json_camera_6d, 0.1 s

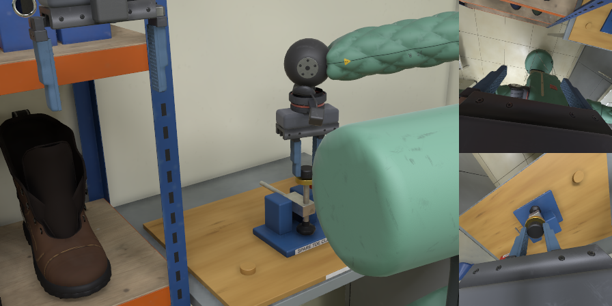R 151 29 1096, 4 93 37, -96 13 -25, 31. L -133 -71 616, 4 93 36, 86 -22 47, 110. Base. Camera 1515, -4 -93 -36
{"right": {"position": [0.151, 0.029, 1.096], "rotation": [0.282, 0.341, -0.897, -0.959, 0.135, -0.250], "gripper": 0.031}, "left": {"position": [-0.133, -0.071, 0.616], "rotation": [-0.517, -0.289, 0.806, 0.855, -0.220, 0.470], "gripper": 0.110}, "base": [0.000, 0.000, 0.000]}

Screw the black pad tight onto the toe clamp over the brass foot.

{"right": {"position": [0.151, 0.029, 1.096], "rotation": [-0.176, 0.359, -0.917, -0.984, -0.028, 0.178], "gripper": 0.000}, "left": {"position": [-0.133, -0.071, 0.616], "rotation": [-0.517, -0.289, 0.806, 0.855, -0.221, 0.469], "gripper": 0.110}, "base": [0.000, 0.000, 0.000]}
